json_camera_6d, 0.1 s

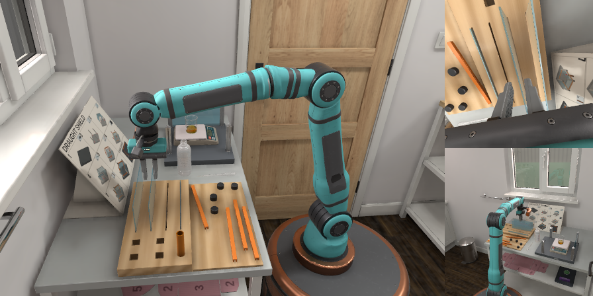R -227 84 1076, -2 86 50, -99 3 -11, 20. Base. Camera 1572, 2 -87 -50
{"arm": {"position": [-0.227, 0.084, 1.076], "rotation": [0.109, 0.503, -0.857, -0.994, 0.034, -0.106], "gripper": 0.020}, "base": [0.000, 0.000, 0.000]}

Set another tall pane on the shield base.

{"arm": {"position": [-0.227, 0.092, 1.081], "rotation": [0.109, 0.503, -0.857, -0.994, 0.035, -0.106], "gripper": 0.020}, "base": [0.000, 0.000, 0.000]}
